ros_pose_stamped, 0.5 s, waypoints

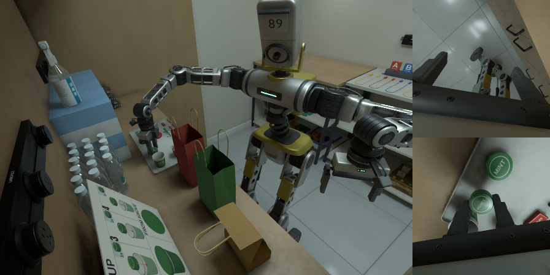R 516 -351 963, 0 0 -100, -82 -58 0, 38. L 291 396 1072, 0 0 -100, 50 -87 0, 110. Base. Camera 818 458 1574, -50 -65 -57, -74 66 -9
right_pose: {position: {x: 0.5164, y: -0.3515, z: 0.9630}, orientation: {x: -0.888, y: 0.461, z: -0.002, w: 0.001}}
right_gripper: {position: 0.0378}
left_pose: {position: {x: 0.2910, y: 0.3955, z: 1.0718}, orientation: {x: 0.966, y: 0.259, z: 0.001, w: 0.001}}
left_gripper: {position: 0.1100}
base: {forward: 0.0000, left: 0.0000, turn_left: 0.000}

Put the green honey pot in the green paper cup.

right_pose: {position: {x: 0.5234, y: -0.3091, z: 0.9931}, orientation: {x: -0.935, y: 0.354, z: -0.002, w: 0.001}}
right_gripper: {position: 0.0345}
left_pose: {position: {x: 0.2912, y: 0.3955, z: 1.0720}, orientation: {x: 0.966, y: 0.259, z: 0.001, w: 0.001}}
